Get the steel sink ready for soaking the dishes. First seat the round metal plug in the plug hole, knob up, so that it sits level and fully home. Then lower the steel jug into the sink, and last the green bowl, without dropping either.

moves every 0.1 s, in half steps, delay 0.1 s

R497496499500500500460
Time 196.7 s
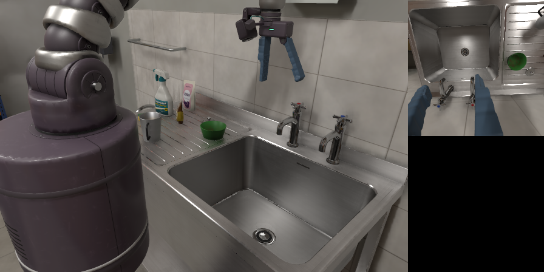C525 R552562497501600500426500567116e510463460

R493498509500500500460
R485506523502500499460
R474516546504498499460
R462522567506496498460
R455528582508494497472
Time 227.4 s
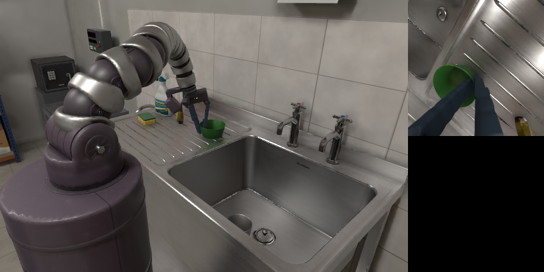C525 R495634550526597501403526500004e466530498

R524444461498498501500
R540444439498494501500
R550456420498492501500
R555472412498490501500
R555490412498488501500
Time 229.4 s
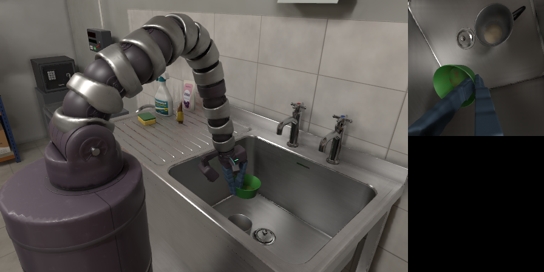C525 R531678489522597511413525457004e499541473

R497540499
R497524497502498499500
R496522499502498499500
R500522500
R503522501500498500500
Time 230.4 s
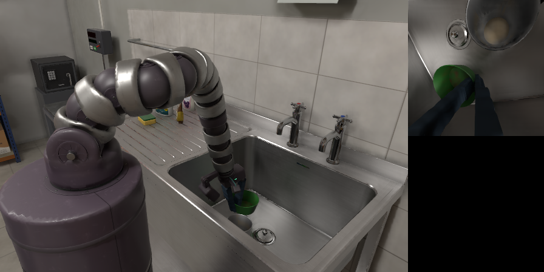C525 R531697488522597512416525452004e502564462

R501540502e526548472
R499528498e515534484
R499520498501500497500e509528488
R498518501e504524492
R498508501
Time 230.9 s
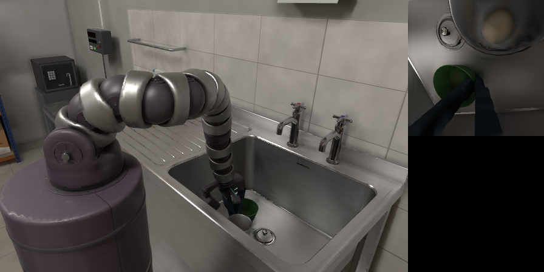C525 R531707488522597513416525452004e508576456

hold
hold
R499504498500500500540
R499504498500500500540
R501502497501500502540
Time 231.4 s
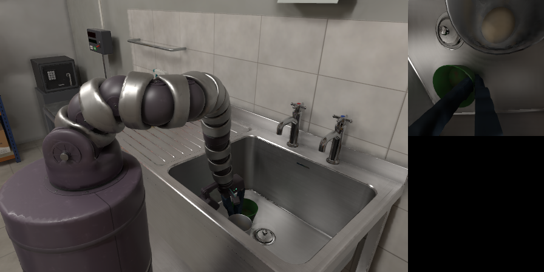C525 R531708488522597514417526451015e508577455

R499496498500500500536
hold
hold
hold
hold
R497494499
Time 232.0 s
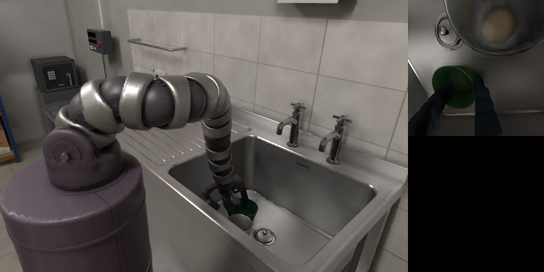C525 R531708488522597514417526451060e508577454

R492480495e487476522
R484462491e469452543
R478444487e453434553
R477432485e444426556
R481420483e446420562
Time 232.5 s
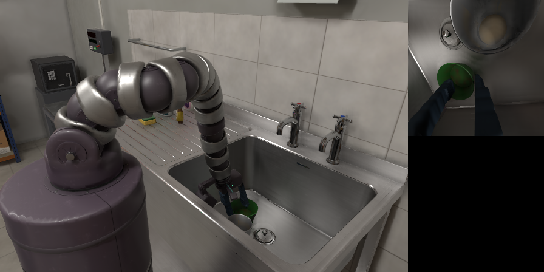C525 R527699486523596514417527451060e501568461

R485408488e457414562
R492402496e473404550
R494404500e499408532
R498416507497502503500
R505440509
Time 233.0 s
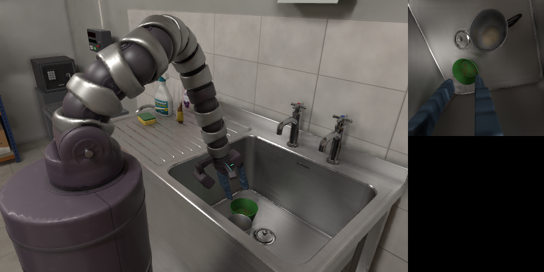C525 R526674485523596515417527452060e489545472

R505466507
R501484502
R497494499
hold
hold
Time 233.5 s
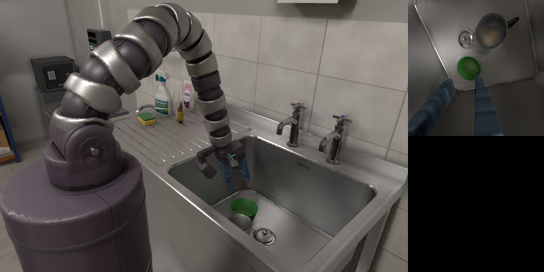C525 R527668486522597513416526452060e494535472

hold
hold
hold
hold
hold
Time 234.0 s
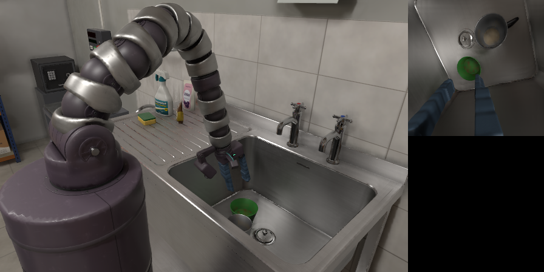C525 R527668486522597513416526452060e494535472

hold
hold
hold
hold
hold
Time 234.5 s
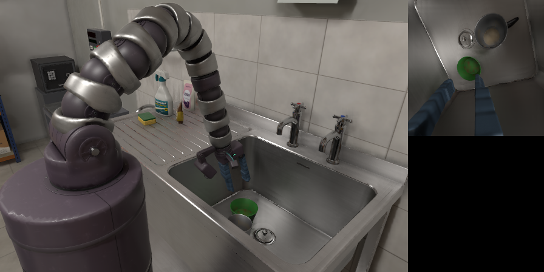C525 R527668486522597513416526452060e494535472

done
